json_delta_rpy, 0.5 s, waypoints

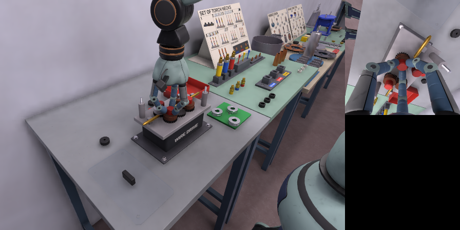R 406 120 131, 0 0 -100, 100 -1 0, 19, tips 0 -18 146, 15 8 146, -15 9 146. Base. Camera 68 484 467, 54 -60 -59, -73 -68 3

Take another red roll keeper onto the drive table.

{"arm": {"position": {"x": 1.1, "y": -0.4, "z": 20.4}, "rotation": {"roll": 0.0, "pitch": 0.0, "yaw": -0.5}, "grip": 0.03, "thumb": {"thumb_x": 0.0, "thumb_y": 8.8, "thumb_z": -4.1}, "index": {"index_x": -11.2, "index_y": -6.3, "index_z": -5.7}, "middle": {"middle_x": 11.3, "middle_y": -6.9, "middle_z": -6.3}}, "base": {"forward": -0.1, "left": 0.1, "turn_left": 0.0}}
